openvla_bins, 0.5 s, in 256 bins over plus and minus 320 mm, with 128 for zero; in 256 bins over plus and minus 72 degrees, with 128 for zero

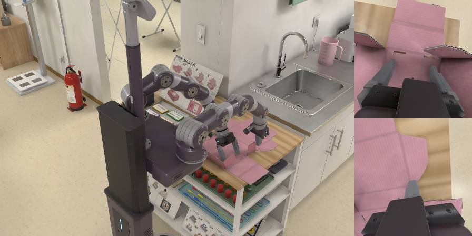R 446 135 2172, 10 76 64, 65 44 -62, 0. L 288 203 2127, 33 93 18, -76 37 -53, 92. Base. Camera 1393, -1 -82 -57

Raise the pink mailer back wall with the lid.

126 128 127 128 127 128 0 128 128 128 128 128 128 249 128 128 128
